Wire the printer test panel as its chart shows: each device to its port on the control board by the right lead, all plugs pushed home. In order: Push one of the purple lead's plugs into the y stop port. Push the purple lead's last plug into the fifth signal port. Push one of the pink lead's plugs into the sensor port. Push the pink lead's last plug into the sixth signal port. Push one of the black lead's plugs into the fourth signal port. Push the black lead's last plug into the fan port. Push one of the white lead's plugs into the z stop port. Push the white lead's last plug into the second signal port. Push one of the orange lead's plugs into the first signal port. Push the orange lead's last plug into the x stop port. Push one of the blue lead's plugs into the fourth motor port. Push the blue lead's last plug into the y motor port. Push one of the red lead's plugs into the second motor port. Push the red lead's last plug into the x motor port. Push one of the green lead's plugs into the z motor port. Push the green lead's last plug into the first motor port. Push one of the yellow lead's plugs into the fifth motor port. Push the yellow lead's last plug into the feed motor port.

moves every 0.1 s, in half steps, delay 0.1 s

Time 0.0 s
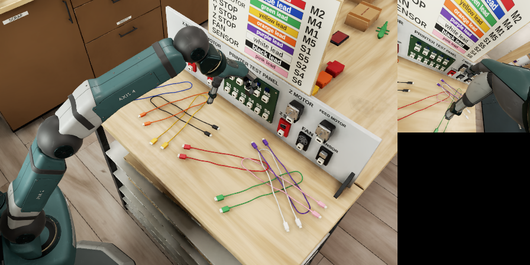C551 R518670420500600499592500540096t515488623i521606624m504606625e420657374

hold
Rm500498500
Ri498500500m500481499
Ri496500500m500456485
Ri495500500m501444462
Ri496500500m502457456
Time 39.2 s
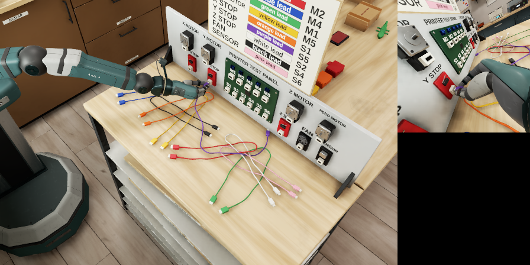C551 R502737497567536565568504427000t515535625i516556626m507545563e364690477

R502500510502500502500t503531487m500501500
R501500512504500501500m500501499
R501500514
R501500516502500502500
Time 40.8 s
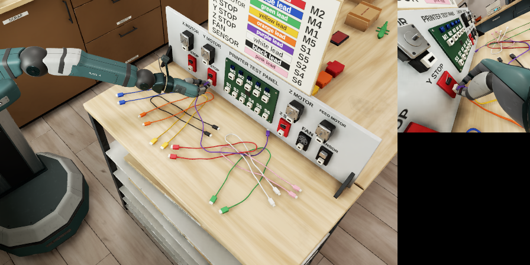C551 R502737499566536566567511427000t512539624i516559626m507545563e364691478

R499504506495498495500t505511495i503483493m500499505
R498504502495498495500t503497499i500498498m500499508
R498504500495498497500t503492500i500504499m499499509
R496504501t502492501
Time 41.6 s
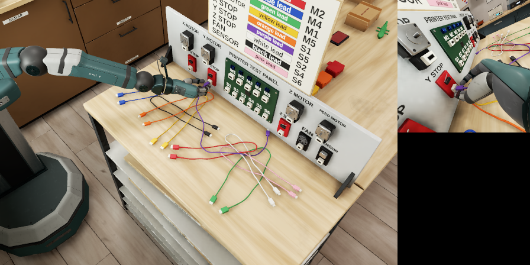C551 R502737498567536565568506427009t516530624i516563625m506543574e364691477

Rt500501500i500499500
hold
R500500502
hold
R498500502m500501500
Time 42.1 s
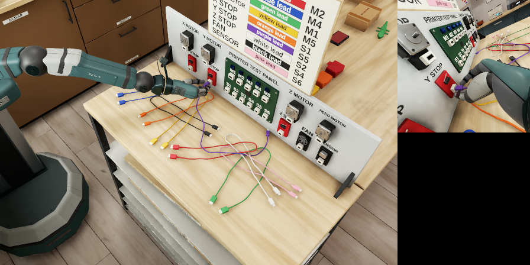C551 R502738498567536565568506427008t516530625i516563625m506543575e364691477

hold
hold
R492490493
R482480485500502500500t499496500i499504500
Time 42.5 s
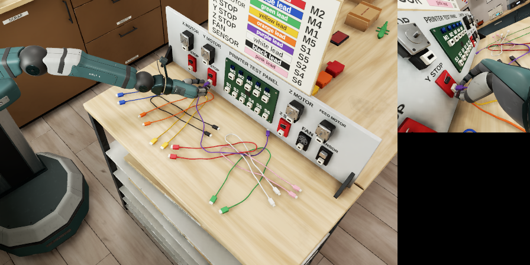C551 R502738498567536565568506427008t516530625i516562625m506544574e364690477

R475468479
R466466477500502500500t500497500m500499500
R450462476498502502500i500502500
R428460481495500505500
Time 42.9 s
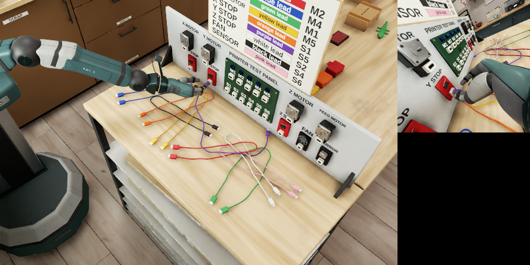C551 R497732495568536564567505426013t515527625i515566625m506544575e362678476

R408468500486494509500
R394480521479488515500
R388488539474484520500
R389488545474480522500
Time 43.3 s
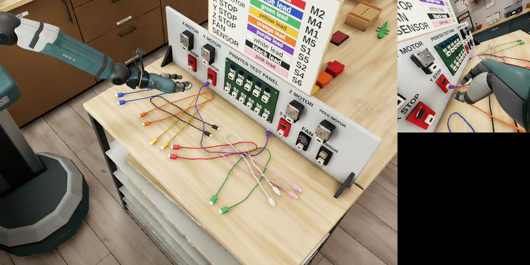C551 R479727493564545563569503428013t515527625i515567625m506543575e352655475

R401492544474480520500
R419494542477480517500
R444498535485484514500
R465498526490490508500
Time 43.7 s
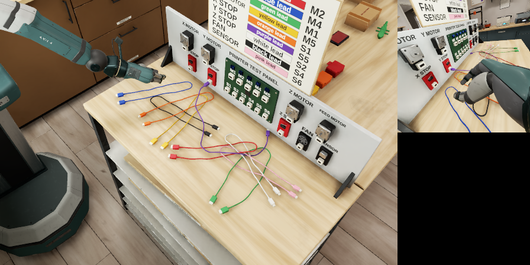C551 R458725500549563560578500437013t515527625i515567625m506543575e340640477

R483500514495494505500
R493500508
hold
hold
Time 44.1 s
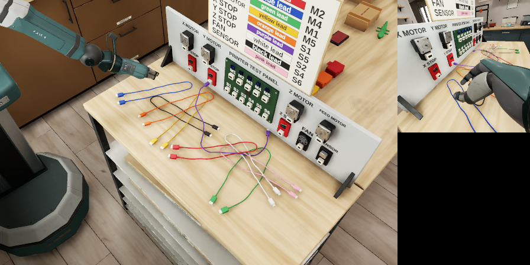C551 R453725503543568559581500441013t515527625i515567625m506543575e337637478

hold
B504500500
B512500501
B521500502
